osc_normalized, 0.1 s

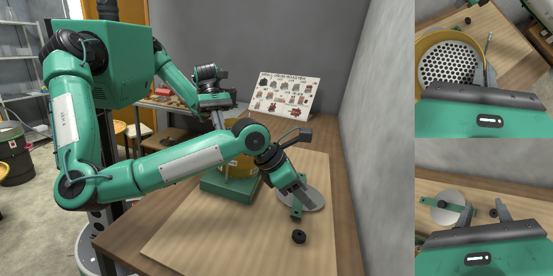R 757 -357 138, 70 11 -70, 15 -99 0, 50. L 520 -186 214, 38 -59 -72, -85 -53 -1, 5. Base. Camera 610 -815 467, -19 89 -41, 98 22 3

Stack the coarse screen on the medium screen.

[0.000, 0.000, 0.000, 0.000, 0.000, 0.000, 0.09, -0.002, -0.001, -0.017, 0.000, 0.000, 0.000, 1.00, 0.000, 0.000, 0.000]
